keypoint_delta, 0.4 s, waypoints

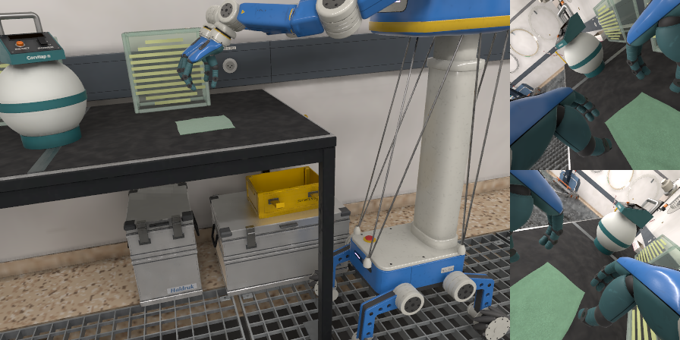R -211 197 1354, 3 99 -10, -95 0 -30, 48, tips 15 15 124, 21 78 125, 4 78 125. L -172 197 1219, -3 99 10, 97 0 25, 47, tips 15 -16 124, 21 -78 125, 4 -78 125. Base. Camera 1172, -2 37 93, 100 6 0

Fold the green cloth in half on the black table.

R502595500502500500493499497t500500500i500500500m500500500 L501596499502502502493500499t500501500i500500500 B500500500
